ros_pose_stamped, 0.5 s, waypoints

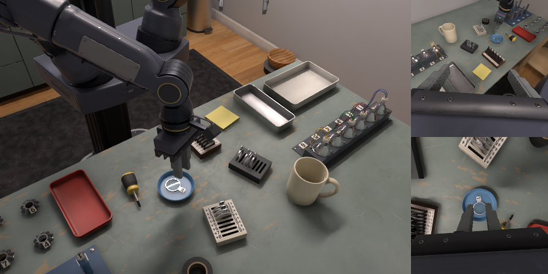R 547 -210 86, 14 -3 -99, 22 -97 6, 22. L 370 200 283, 51 -67 -54, -81 -59 -2, 110. Camera 873 -530 666, -44 54 -72, 73 68 5
right_pose: {position: {x: 0.5474, y: -0.2104, z: 0.0864}, orientation: {x: 0.991, y: 0.111, z: 0.067, w: 0.024}}
right_gripper: {position: 0.0219}
left_pose: {position: {x: 0.3699, y: 0.2000, z: 0.2831}, orientation: {x: 0.780, y: -0.401, z: 0.432, w: 0.208}}
left_gripper: {position: 0.1100}

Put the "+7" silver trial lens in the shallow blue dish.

right_pose: {position: {x: 0.5292, y: -0.2102, z: 0.1306}, orientation: {x: 0.963, y: 0.105, z: 0.243, w: 0.045}}
left_pose: {position: {x: 0.3701, y: 0.2002, z: 0.2831}, orientation: {x: 0.780, y: -0.401, z: 0.433, w: 0.207}}
